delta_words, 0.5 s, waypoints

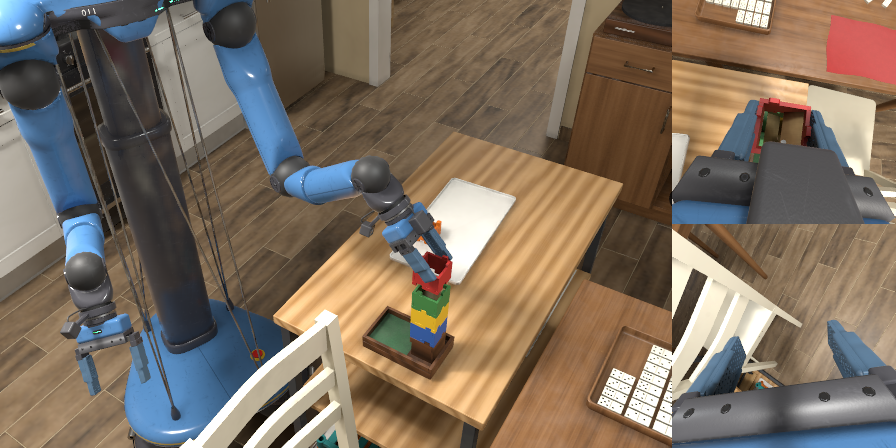R -458 1052 790, 24 79 -57, -97 24 -8, 94. L 164 922 954, 56 73 -39, -57 0 -82, 57. Base. Camera 1201, -2 65 76, 100 4 0

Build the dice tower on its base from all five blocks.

R right 0 L right 1 down 11 near 4 tipnear 1 ccw 1 close 10 B500500500
